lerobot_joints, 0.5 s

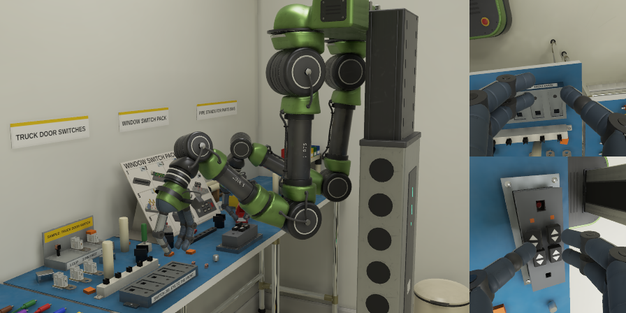R joints -35 -1 122 -13 -101 -150, 368 -20 84, -29 0 -96, -96 -1 29, 26, tips 0 -21 145, 12 22 147, -12 22 147. L joints 49 -7 139 -18 -96 -158, 277 495 150, 0 0 -100, 21 98 0, 26, tips 0 22 146, 12 -21 147, -12 -21 146. Torso joints 596. Base. Camera -397 1456 545, 46 -87 -16, -88 -47 -1
{"right_j1.pos": -35.1, "right_j2.pos": -0.9, "right_j3.pos": 122.0, "right_j4.pos": -13.1, "right_j5.pos": -101.0, "right_j6.pos": -149.9, "right_grip.pos": 20, "right_thumb_x.pos": 0.0, "right_thumb_y.pos": -20.9, "right_thumb_z.pos": 144.7, "right_index_x.pos": 11.5, "right_index_y.pos": 22.0, "right_index_z.pos": 146.5, "right_middle_x.pos": -11.5, "right_middle_y.pos": 22.0, "right_middle_z.pos": 146.9, "left_j1.pos": 48.7, "left_j2.pos": -6.8, "left_j3.pos": 138.9, "left_j4.pos": -18.3, "left_j5.pos": -95.6, "left_j6.pos": -158.3, "left_grip.pos": 21, "left_thumb_x.pos": 0.0, "left_thumb_y.pos": 21.9, "left_thumb_z.pos": 145.5, "left_index_x.pos": 11.5, "left_index_y.pos": -21.2, "left_index_z.pos": 146.6, "left_middle_x.pos": -11.5, "left_middle_y.pos": -21.0, "left_middle_z.pos": 146.4, "t1.pos": 596.5, "forward.pos": 0.0, "left.pos": 0.0, "turn_left.pos": 0.0}

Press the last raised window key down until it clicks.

{"right_j1.pos": -37.3, "right_j2.pos": -3.0, "right_j3.pos": 124.4, "right_j4.pos": -14.9, "right_j5.pos": -100.6, "right_j6.pos": -148.5, "right_grip.pos": 22, "right_thumb_x.pos": 0.0, "right_thumb_y.pos": -23.0, "right_thumb_z.pos": 145.3, "right_index_x.pos": 11.5, "right_index_y.pos": 22.4, "right_index_z.pos": 146.6, "right_middle_x.pos": -11.5, "right_middle_y.pos": 21.7, "right_middle_z.pos": 146.9, "left_j1.pos": 48.7, "left_j2.pos": -6.8, "left_j3.pos": 138.9, "left_j4.pos": -18.3, "left_j5.pos": -95.6, "left_j6.pos": -158.3, "left_grip.pos": 21, "left_thumb_x.pos": 0.0, "left_thumb_y.pos": 22.1, "left_thumb_z.pos": 145.6, "left_index_x.pos": 11.5, "left_index_y.pos": -21.5, "left_index_z.pos": 146.7, "left_middle_x.pos": -11.5, "left_middle_y.pos": -21.3, "left_middle_z.pos": 146.5, "t1.pos": 596.5, "forward.pos": 0.0, "left.pos": 0.0, "turn_left.pos": 0.0}
